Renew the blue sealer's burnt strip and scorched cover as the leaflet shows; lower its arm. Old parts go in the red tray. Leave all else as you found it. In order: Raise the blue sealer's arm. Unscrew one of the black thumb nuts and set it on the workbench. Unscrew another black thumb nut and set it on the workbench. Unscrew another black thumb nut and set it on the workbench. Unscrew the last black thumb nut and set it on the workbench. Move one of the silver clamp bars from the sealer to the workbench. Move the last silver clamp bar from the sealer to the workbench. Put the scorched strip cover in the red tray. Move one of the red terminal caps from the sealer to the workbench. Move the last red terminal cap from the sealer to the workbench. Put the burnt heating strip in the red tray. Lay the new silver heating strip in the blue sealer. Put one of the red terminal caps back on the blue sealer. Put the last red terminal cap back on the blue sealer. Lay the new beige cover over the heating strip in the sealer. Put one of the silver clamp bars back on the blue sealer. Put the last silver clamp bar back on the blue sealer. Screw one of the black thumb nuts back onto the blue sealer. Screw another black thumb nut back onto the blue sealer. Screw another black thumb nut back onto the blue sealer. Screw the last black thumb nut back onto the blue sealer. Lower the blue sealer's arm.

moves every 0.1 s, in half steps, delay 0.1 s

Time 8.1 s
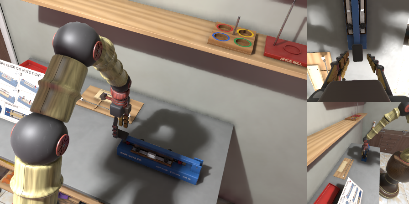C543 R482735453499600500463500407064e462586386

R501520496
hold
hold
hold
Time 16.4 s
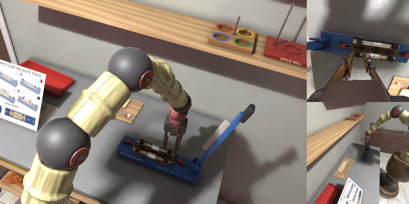C543 R541739437500600500402500518033e493596380

hold
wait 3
R501496498
hold
hold
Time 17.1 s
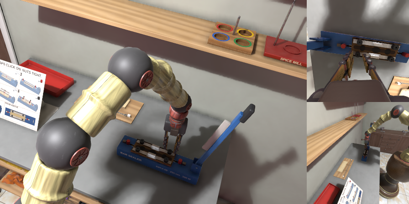C543 R542739437500600500402500518033e493596380

hold
R500510498
R502524500500500500476
R500534498
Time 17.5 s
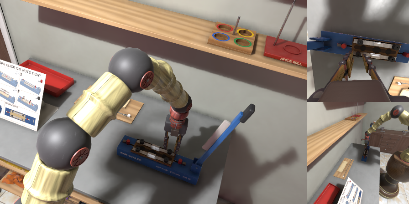C543 R542741436500600500402500518033e493596380

R500528500
R498516499
hold
R500496498
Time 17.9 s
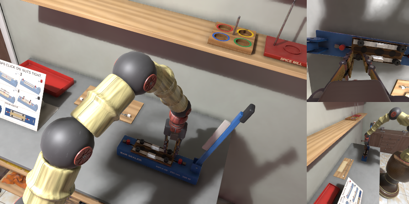C543 R542746437500600500402500518028e495600382

hold
hold
hold
hold
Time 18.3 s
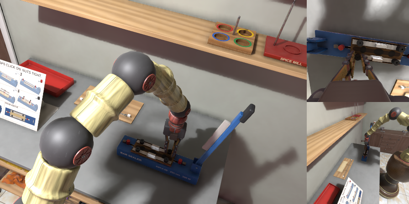C543 R542746437500600500402500518019e495600382

R504496499500450500500
R504496499502400500500
R503496497502372500500
R504496499502370500500
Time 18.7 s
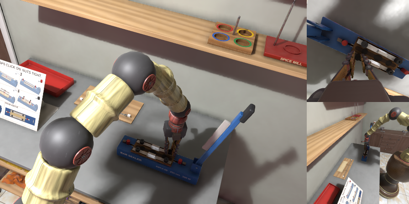C543 R542746437499600500403499476019e495600382

R504496499501370498500
R504494499502370500500
R504494499502370500500
R504494499502370500500
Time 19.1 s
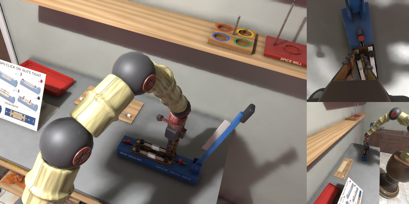C543 R542746437499600500467500405019e495600382

R504496499501370498500
R502496500501370498500
R502496500502370500500
R502496500502370500500
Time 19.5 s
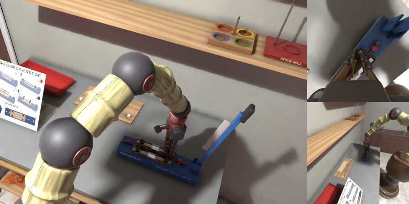C543 R542746437500600500553500415019e495600382

R501496498502370500500
R501494498502368500500
R501494498502368500500
R501496498500370500500
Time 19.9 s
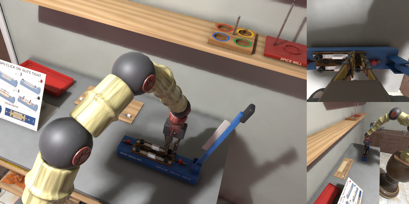C543 R542746437500600500599500488019e495600382

R501496498500370500500
R501496498500370500500
R501496498500370500500
R501496498500370500500
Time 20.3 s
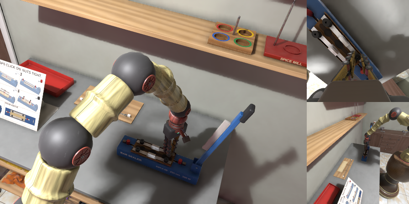C543 R542746437500600500579500561019e495600382

R501496498500370500500
R503496497500372500510
R503496497500382500508
R503496497502398500500
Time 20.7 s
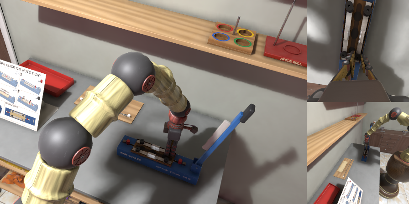C543 R542746437500600500494500600021e495600382

R501496498502436500500
R499496496500474500500
hold
hold
